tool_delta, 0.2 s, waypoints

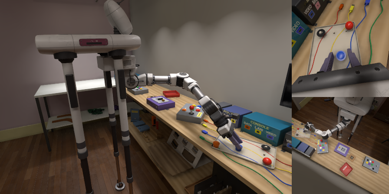R 450 484 697, 58 73 -36, -54 0 -84, 44. Base. Camera 525, -1 31 95, 100 3 0

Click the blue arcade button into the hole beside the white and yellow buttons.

R500500500500500500460 B500500500
